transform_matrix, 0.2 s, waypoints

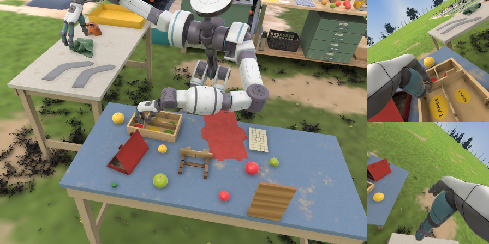R 643 -559 419, 0 0 -100, 100 0 0, 119, tips 21 -14 152, 30 130 154, 6 130 155. L 727 -116 79, -8 -12 -99, -20 97 -11, 0, tips 22 -48 153, 29 -67 155, 5 -68 154. Base. Camera 1735 455 1074, -71 -25 -65, -38 92 6
right matrix: 0.000 1.000 -0.002 0.643 1.000 0.000 0.000 -0.559 0.000 -0.002 -1.000 0.419; gripper: 0.119; thumb: 0.021 -0.014 0.152; index: 0.030 0.130 0.154; middle: 0.006 0.130 0.155
left matrix: -0.976 -0.199 -0.083 0.727 -0.189 0.974 -0.124 -0.116 0.105 -0.105 -0.989 0.079; gripper: 0.000; thumb: 0.022 -0.048 0.153; index: 0.029 -0.067 0.155; middle: 0.005 -0.068 0.154
base: 0.000 0.000 0.000

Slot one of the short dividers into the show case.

left matrix: -0.976 -0.200 -0.083 0.727 -0.189 0.974 -0.124 -0.117 0.106 -0.105 -0.989 0.068; thumb: 0.023 -0.060 0.149; index: 0.029 -0.059 0.152; middle: 0.006 -0.065 0.153
